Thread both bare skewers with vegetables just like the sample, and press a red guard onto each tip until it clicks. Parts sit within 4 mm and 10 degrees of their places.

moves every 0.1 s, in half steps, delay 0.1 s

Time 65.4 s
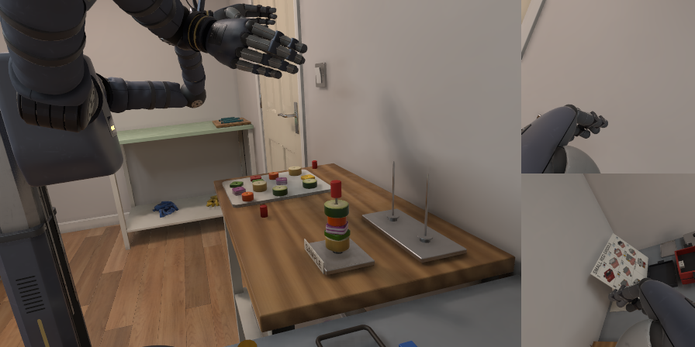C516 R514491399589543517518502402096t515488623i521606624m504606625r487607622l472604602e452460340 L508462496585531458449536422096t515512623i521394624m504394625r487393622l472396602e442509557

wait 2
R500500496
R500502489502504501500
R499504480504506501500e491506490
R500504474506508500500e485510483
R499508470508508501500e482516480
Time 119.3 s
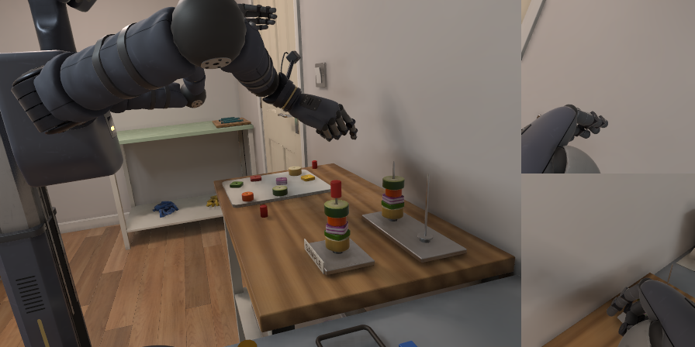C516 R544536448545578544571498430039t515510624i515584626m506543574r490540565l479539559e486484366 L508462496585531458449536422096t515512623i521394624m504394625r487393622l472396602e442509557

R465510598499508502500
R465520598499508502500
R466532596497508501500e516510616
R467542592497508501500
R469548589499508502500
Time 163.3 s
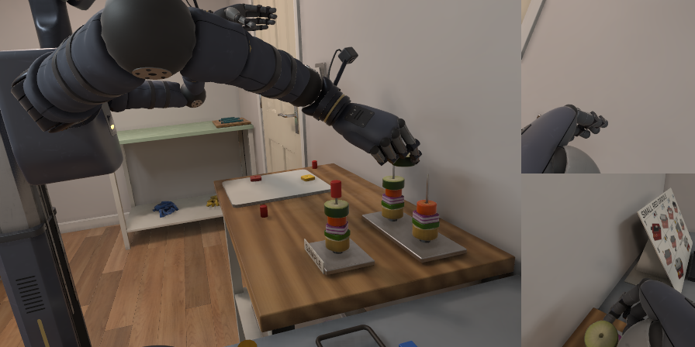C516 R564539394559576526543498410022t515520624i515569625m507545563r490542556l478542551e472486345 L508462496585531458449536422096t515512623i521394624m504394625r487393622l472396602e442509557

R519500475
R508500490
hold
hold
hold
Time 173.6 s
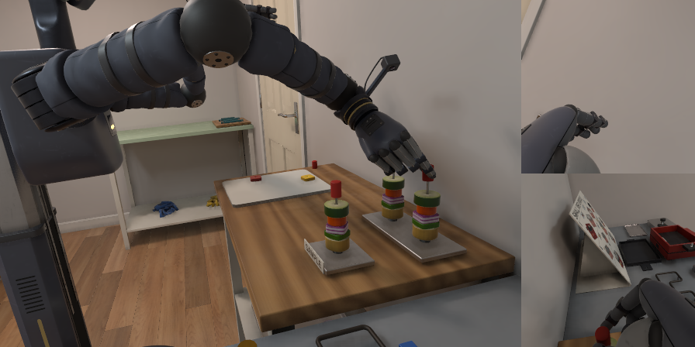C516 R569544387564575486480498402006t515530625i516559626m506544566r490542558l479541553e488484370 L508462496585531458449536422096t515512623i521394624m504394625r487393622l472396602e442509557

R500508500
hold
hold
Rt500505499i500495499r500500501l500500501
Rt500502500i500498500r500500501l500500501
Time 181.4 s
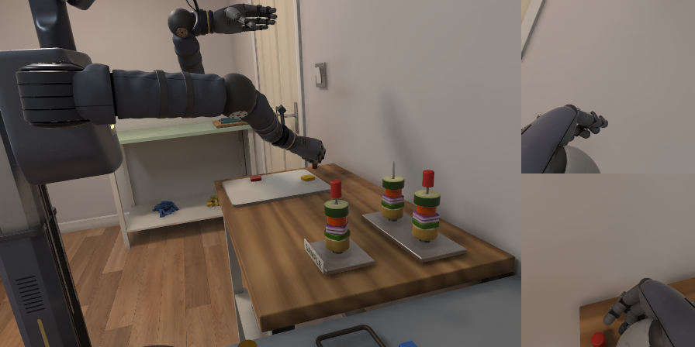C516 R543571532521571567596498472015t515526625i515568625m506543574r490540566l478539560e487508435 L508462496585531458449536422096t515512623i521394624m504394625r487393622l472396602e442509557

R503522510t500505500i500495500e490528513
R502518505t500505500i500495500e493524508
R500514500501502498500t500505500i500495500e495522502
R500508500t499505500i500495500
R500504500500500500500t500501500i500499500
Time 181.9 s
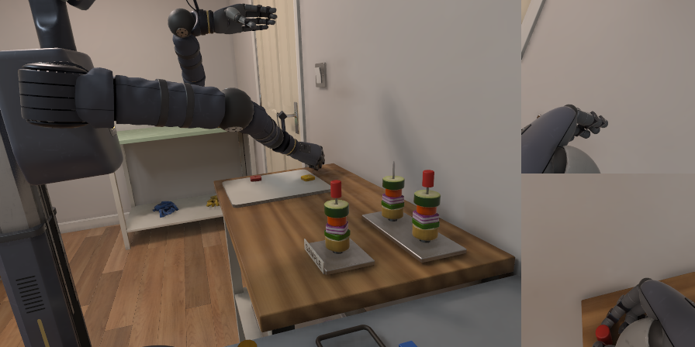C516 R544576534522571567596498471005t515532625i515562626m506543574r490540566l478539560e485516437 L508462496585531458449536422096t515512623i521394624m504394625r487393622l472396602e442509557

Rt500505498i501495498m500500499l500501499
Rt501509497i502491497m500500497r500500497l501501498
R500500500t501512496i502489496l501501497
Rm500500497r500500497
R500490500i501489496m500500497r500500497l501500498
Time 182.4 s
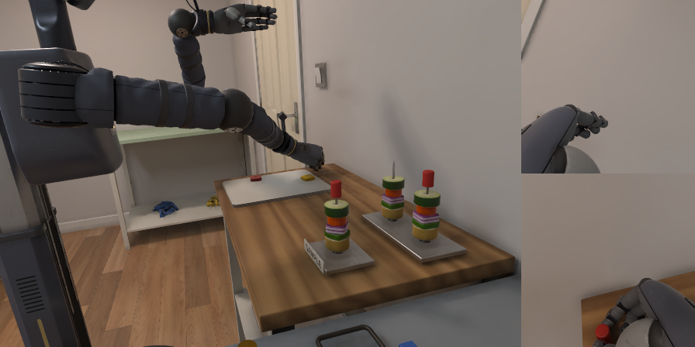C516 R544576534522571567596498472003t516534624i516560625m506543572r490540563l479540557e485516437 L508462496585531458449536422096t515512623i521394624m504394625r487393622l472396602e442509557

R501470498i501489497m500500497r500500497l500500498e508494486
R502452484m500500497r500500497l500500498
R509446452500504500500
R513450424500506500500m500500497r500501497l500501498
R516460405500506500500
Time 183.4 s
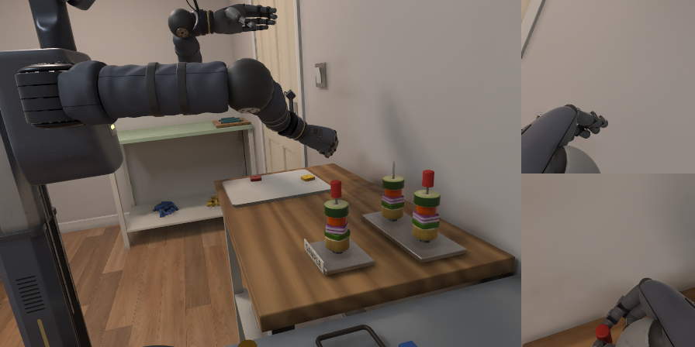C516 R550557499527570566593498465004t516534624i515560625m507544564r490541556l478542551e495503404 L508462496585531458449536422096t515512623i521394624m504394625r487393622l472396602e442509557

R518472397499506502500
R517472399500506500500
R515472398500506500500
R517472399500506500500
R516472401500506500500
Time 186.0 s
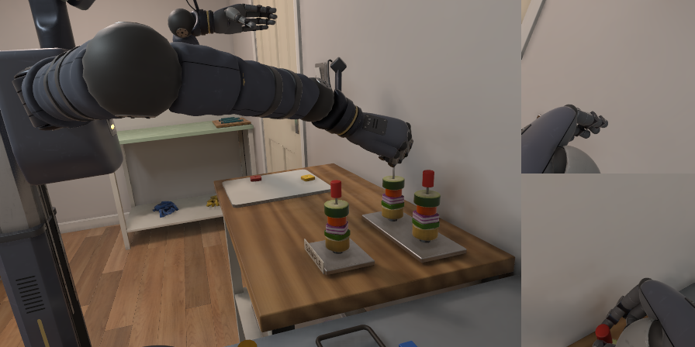C516 R564542412538571560585498448004t516534624i515560625m507545563r490543556l478542551e468496340 L508462496585531458449536422096t515512623i521394624m504394625r487393622l472396602e442509557

R500516500
R500510500
R500506500
hold
hold
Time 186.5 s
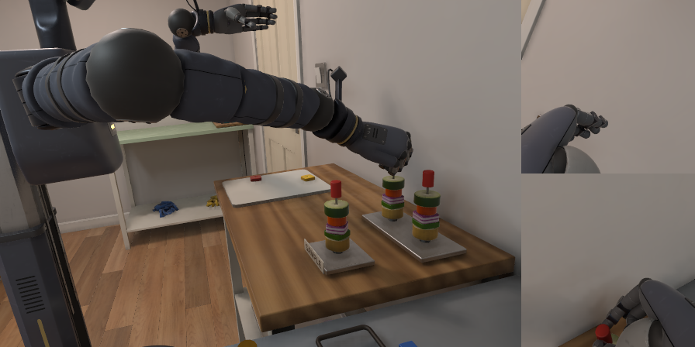C516 R564546411538571560585498448004t516534624i515560625m507545563r490543556l478542551e469497340 L508462496585531458449536422096t515512623i521394624m504394625r487393622l472396602e442509557

Rt500508497i501491497
R500502500t500503499i500497499
Rt500499500i500501500
Rt500498500i500503500
Rt500497500i499503500
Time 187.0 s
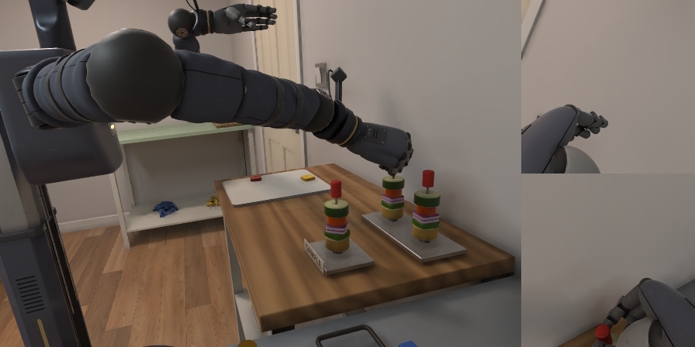C516 R564546411538571560585498448006t515533624i515561625m507545563r490543556l478542551e469497340 L508462496585531458449536422096t515512623i521394624m504394625r487393622l472396602e442509557

R500498500t500496500i499504500
R500484500t500493500i500506500m500499505r500498504l500499501
R497470501i500505500m500499504r500499504l501498505
R486468507m500499508r500498507l500499504e493484495
R476472512l500499503
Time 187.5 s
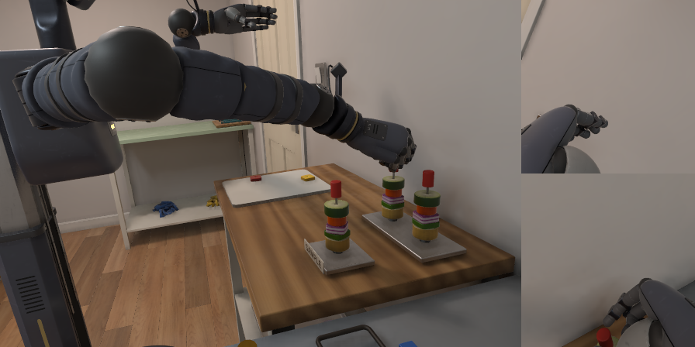C516 R564543411538571560585498448015t515526624i515568625m507544566r490541559l478540553e469497340 L508462496585531458449536422096t515512623i521394624m504394625r487393622l472396602e442509557

R476486512m500501504r500500503l500500502
R484496509m500500502r500500502
R491500505m500500502r500500502l500500502
Rr500500502
Rm499500502r500500502l500500502
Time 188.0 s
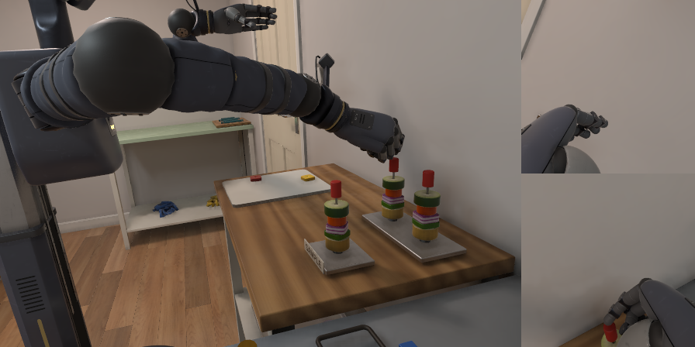C516 R559540414538571560585498448017t515524624i515569626m507543572r490541564l478540557e467495338 L508462496585531458449536422096t515512623i521394624m504394625r487393622l472396602e442509557

R500500500
R500502500m500500501l501500501
R500508500
R500512500
R500514500l500499501
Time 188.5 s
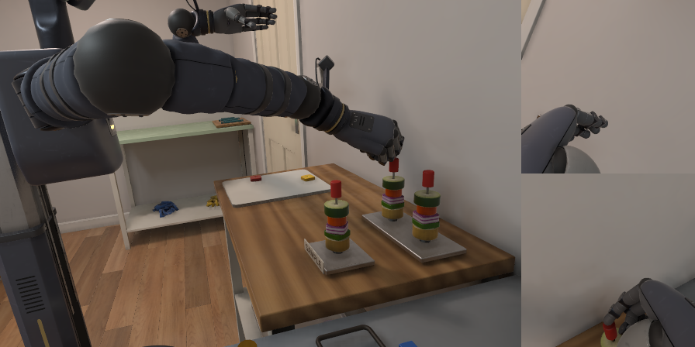C516 R559541414538571560585498448017t515524624i515569626m506543574r490541566l479540559e467495339 L508462496585531458449536422096t515512623i521394624m504394625r487393622l472396602e442509557

R500518500
R500524500
R500528500
R500532500i498501500
R500536500
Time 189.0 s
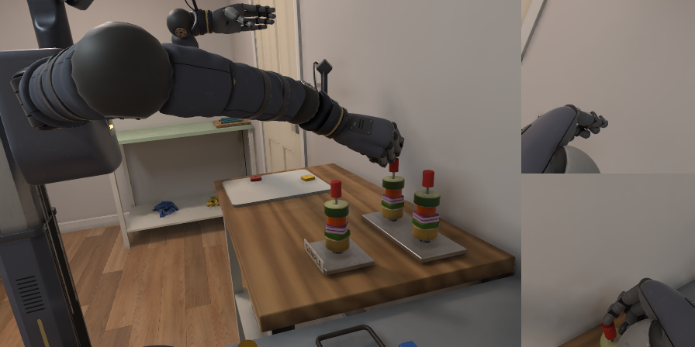C516 R559542414540569560585496448017t515524624i517569625m507543574r490541566l478539560e467496339 L507462496585531458449536422096t515512623i521394624m504394625r487393622l472396602e442509557

R500536500
hold
Ri497501501
hold
R500536500i496501501
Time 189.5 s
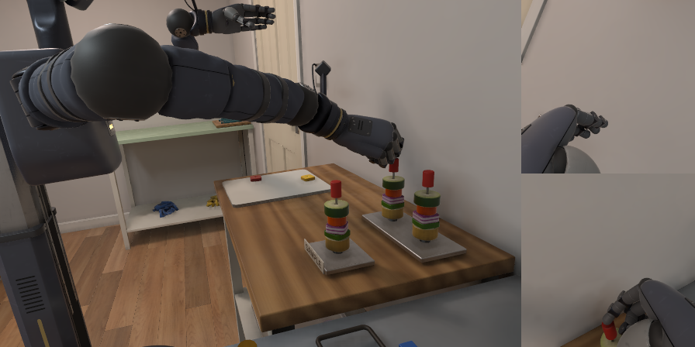C516 R559542414541569560585495448017t515524624i517569625m507543574r490541566l478539560e467497338 L507462496585530458449536422096t515512623i521394624m504394625r487393622l472396602e442509557

R502540501
R502544501
R502546501i495501500
R502548501i495502500
hold
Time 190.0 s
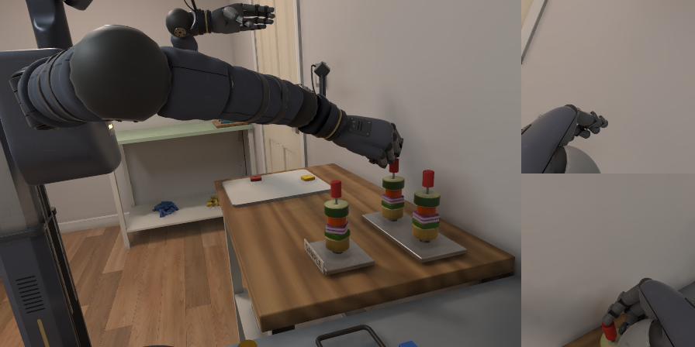C516 R559542414542568560585494448017t515524624i516569626m507543574r490541566l478539560e467497338 L506461496585530458449536422096t515512623i521394624m504394625r487393622l472396602e442509557

Ri495502500
Ri494501500
hold
R500544500t500495500i493507500
R501528498t500487500i493517499
R499504497t500486500i493521499
R486472488i493522499
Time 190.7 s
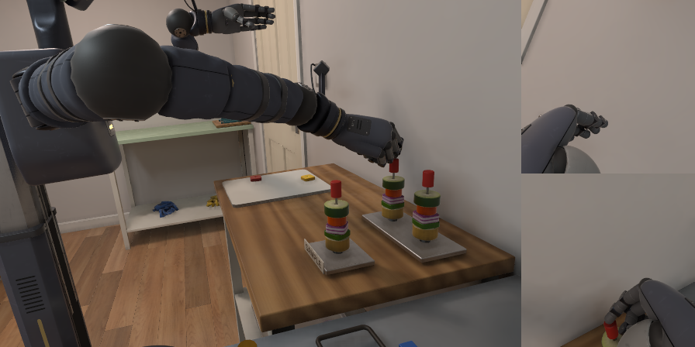C516 R559541414540569560585495448027t515516624i514573625m507543574r490541566l478539560e467497338 L507462497585530458449536422096t515512623i521394624m504394625r487393622l472396602e442509557

R468440478501500503500i495518498
R441428474501500498500i501499500
R422436469501500496500i503492501
R426450470501500496500i503491501
R441462474500500496500
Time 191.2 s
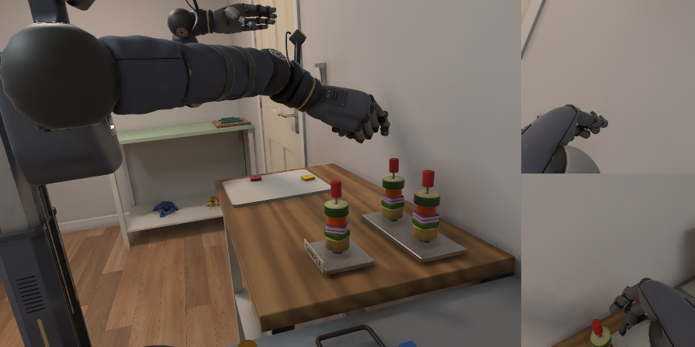C516 R545527407541569560585495447041t515509624i513587625m507543574r490541566l478539560e456496330 L507462496585531458449536422096t515512623i521394624m504394625r487393622l472396602e442509557

R462474483i501498500
R476486490
R488494497
R496498499
hold
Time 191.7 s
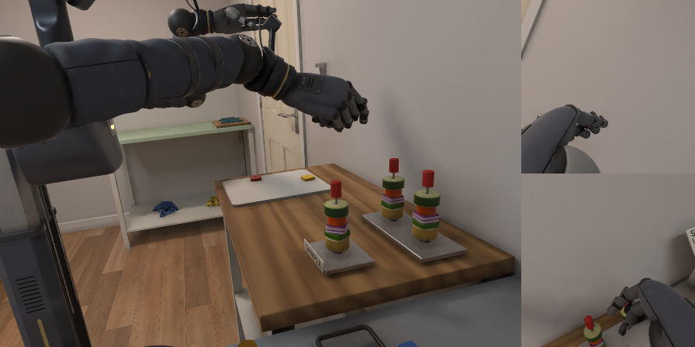C516 R537521404542569560585494447040t515509624i515584625m507543574r490541566l478539560e446499325 L508462496585531458449536422096t515512623i521394624m504394625r487393622l472396602e442509557

hold
hold
hold
hold
hold
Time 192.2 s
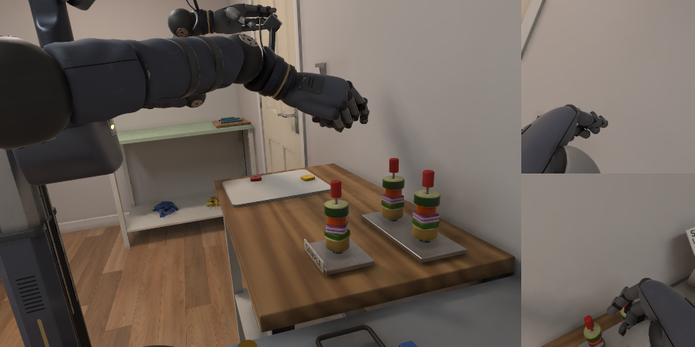C516 R537521404542569560585494447040t515509624i515584625m507543574r490541566l478539560e446499325 L508462496585531458449536422096t515512623i521394624m504394625r487393622l472396602e442509557

hold
hold
hold
hold
hold
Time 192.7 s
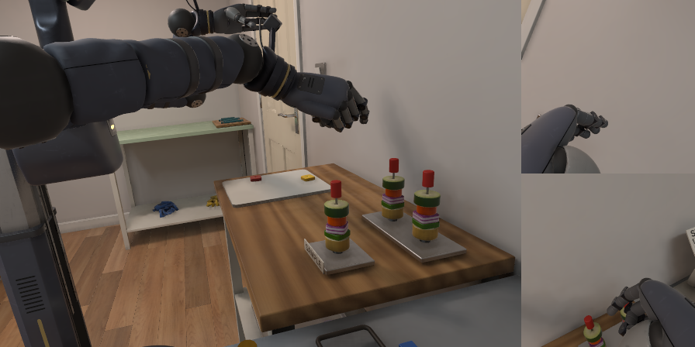C516 R537522404542569560585494447040t515509624i515584625m507543574r490541566l478539560e446499325 L508462496585531458449536422096t515512623i521394624m504394625r487393622l472396602e442509557

done
